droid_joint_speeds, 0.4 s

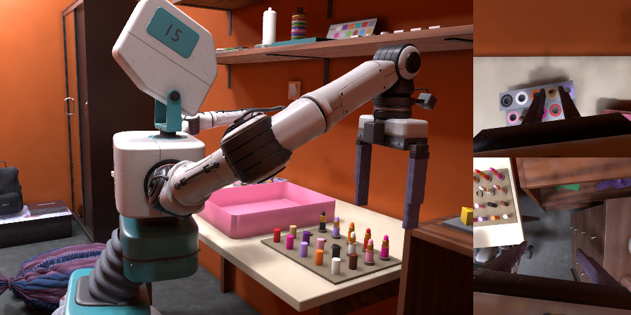R joints 156 64 -129 82 -68 115 -167, 389 -470 246, 0 0 -100, 0 -100 0, 128. L joints 116 57 -117 52 97 -70 17, 617 591 107, 40 17 -90, 39 -92 0, 35. Torso joints 214. Base. Camera -87 -1075 463, 30 94 -17, 95 -30 2

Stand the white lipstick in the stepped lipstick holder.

[0.00, 0.00, 0.00, 0.00, 0.00, 0.00, 0.00, 0.00, 0.37, -0.02, 0.01, 0.44, -0.02, -0.28, 0.17, 0.73, 0.001, 0.000, 0.000, 0.000]
